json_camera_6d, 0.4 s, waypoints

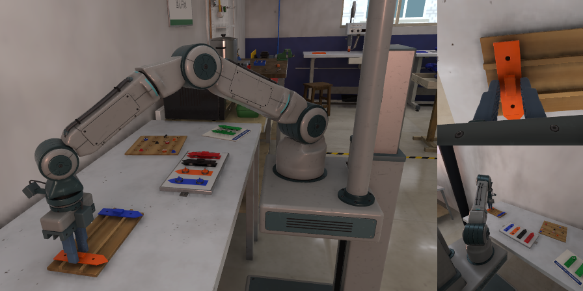R -310 235 716, 3 93 36, 21 -36 91, 26. Base. Camera 499, -3 -93 -36
{"arm": {"position": [-0.310, 0.235, 0.716], "rotation": [-0.978, -0.049, 0.205, 0.208, -0.360, 0.909], "gripper": 0.026}, "base": [0.000, 0.000, 0.000]}

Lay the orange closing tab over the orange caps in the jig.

{"arm": {"position": [-0.310, 0.230, 0.715], "rotation": [-0.978, -0.050, 0.205, 0.209, -0.360, 0.909], "gripper": 0.000}, "base": [0.000, 0.000, 0.000]}
